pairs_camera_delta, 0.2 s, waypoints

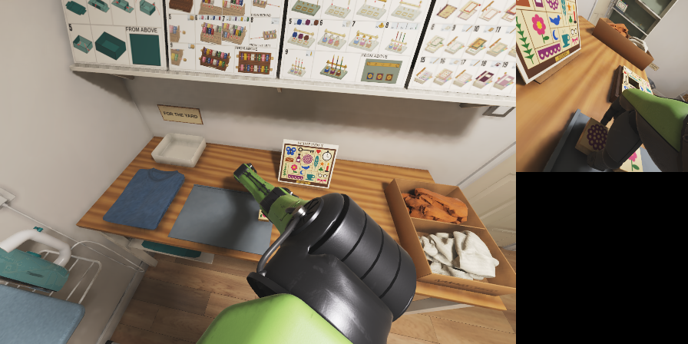R 44 145 919, 1 66 75, 96 19 -18, 32, tips 15 13 125, 15 77 126, 6 44 72, -10 40 64. Base. Head -52 49. Camera 828, 0 -66 -75

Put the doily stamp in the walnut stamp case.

position x=+1 y=-15 z=-17 rotation rx=+0.0 ry=+0.5 rz=-1.4 grip=-16 thumb thumb_x=+0 thumb_y=+4 thumb_z=-1 index index_x=+0 index_y=-3 index_z=-1 middle middle_x=+0 middle_y=+0 middle_z=-1 ring ring_x=+0 ring_y=+0 ring_z=-1 | base forward=+0 left=+0 turn_left=+0.0 | head pan=+0.1 tilt=+0.0
